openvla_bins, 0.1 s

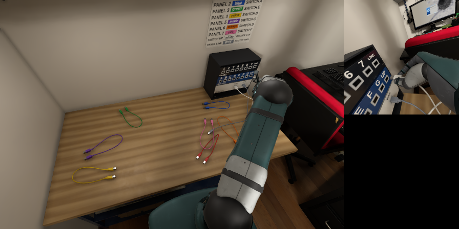R 511 -215 988, -16 -34 92, 98 -14 12, 0, tips 16 36 124, 16 58 125, 7 44 64. Base. Head -15 49. Camera 1562, 0 -66 -75

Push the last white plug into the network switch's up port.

128 128 129 128 128 128 0 128 128 128 128 128 128 128 128 128 128 128 128 128 128
